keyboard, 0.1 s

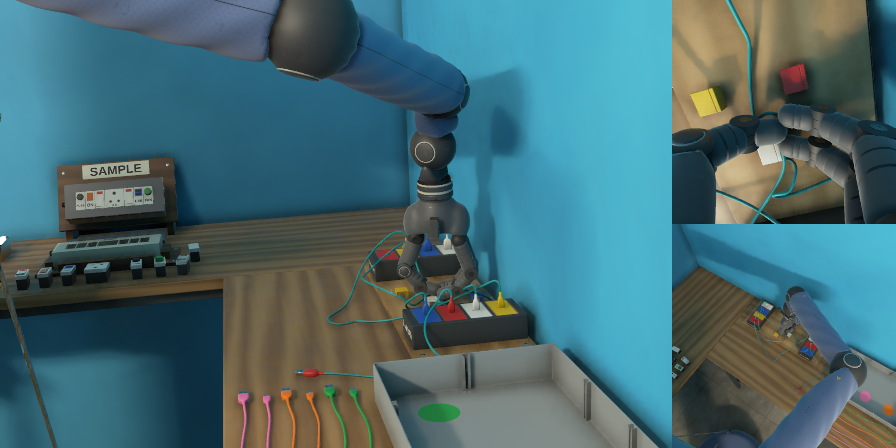R 150 513 1506, 2 100 8, 98 0 -19, 0, tips 0 -9 160, 15 4 161, -15 6 161. Base. Camera 537, -2 24 97, 100 6 0

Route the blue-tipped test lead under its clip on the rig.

> r4
